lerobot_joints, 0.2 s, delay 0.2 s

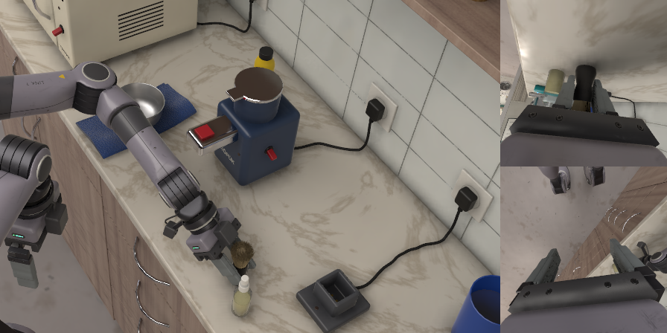R joints 126 8 -88 88 -55 97 -97, 342 7 291, 0 0 -100, 0 100 0, 94. L joints 72 43 -82 87 -125 46 -147, 630 213 34, 66 -23 -72, 34 94 1, 34. Torso joints 357. Camera 694 -586 1277, -6 65 -76, 98 19 9
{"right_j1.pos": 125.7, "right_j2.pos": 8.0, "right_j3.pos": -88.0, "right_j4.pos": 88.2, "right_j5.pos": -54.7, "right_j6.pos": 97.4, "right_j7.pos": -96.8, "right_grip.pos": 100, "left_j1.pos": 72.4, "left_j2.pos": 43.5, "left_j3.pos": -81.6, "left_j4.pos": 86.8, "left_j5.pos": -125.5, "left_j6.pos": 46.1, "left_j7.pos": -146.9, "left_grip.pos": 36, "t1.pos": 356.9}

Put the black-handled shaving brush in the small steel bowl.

{"right_j1.pos": 125.7, "right_j2.pos": 8.0, "right_j3.pos": -88.0, "right_j4.pos": 88.1, "right_j5.pos": -54.6, "right_j6.pos": 97.5, "right_j7.pos": -96.9, "right_grip.pos": 100, "left_j1.pos": 77.3, "left_j2.pos": 46.8, "left_j3.pos": -81.8, "left_j4.pos": 92.4, "left_j5.pos": -122.0, "left_j6.pos": 50.4, "left_j7.pos": -146.3, "left_grip.pos": 29, "t1.pos": 356.2}
